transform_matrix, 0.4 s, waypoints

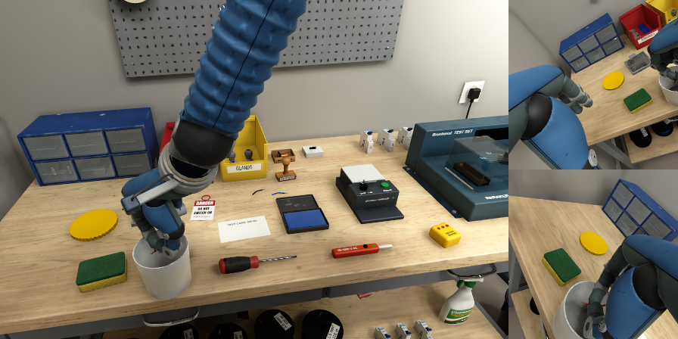R 698 -150 978, 0 4 -100, 99 -14 0, 0, tips 29 64 176, 34 83 178, 11 73 101, -18 69 91. L 733 146 1148, 0 0 -100, -82 57 0, 154, tips 26 17 196, 37 -167 198, 7 -168 200, -22 -169 194. Camera 263 99 1440, 52 -67 -53, -80 -60 -3
right matrix: 0.135 0.991 0.003 0.698 0.990 -0.135 0.040 -0.150 0.040 -0.002 -0.999 0.978; gripper: 0.000; thumb: 0.029 0.064 0.176; index: 0.034 0.083 0.178; middle: 0.011 0.073 0.101; ring: -0.018 0.069 0.091
left matrix: -0.572 -0.820 0.001 0.733 -0.820 0.572 -0.004 0.146 0.003 -0.003 -1.000 1.148; gripper: 0.154; thumb: 0.026 0.017 0.196; index: 0.037 -0.167 0.198; middle: 0.007 -0.168 0.200; ring: -0.022 -0.169 0.194

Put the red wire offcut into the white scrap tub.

right matrix: 0.136 0.991 0.003 0.698 0.990 -0.136 0.040 -0.151 0.041 -0.002 -0.999 0.977; thumb: 0.031 0.070 0.173; index: 0.035 0.079 0.176; ring: -0.018 0.069 0.090
left matrix: -0.572 -0.820 0.001 0.733 -0.820 0.572 -0.003 0.147 0.002 -0.002 -1.000 1.148
